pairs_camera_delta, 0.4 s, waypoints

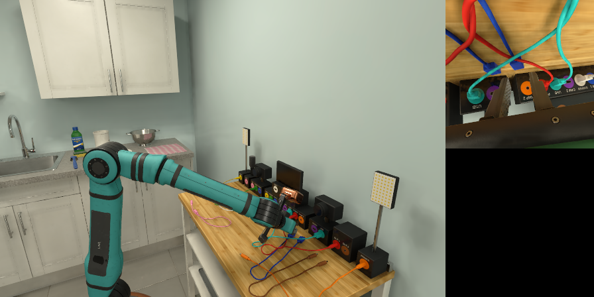R 268 318 976, 56 47 68, -69 -18 70, 29. Camera 1482, -3 -96 -27

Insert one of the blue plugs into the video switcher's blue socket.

position x=+6 y=+22 z=+13 rotation rx=+0.0 ry=-1.7 rz=-0.4
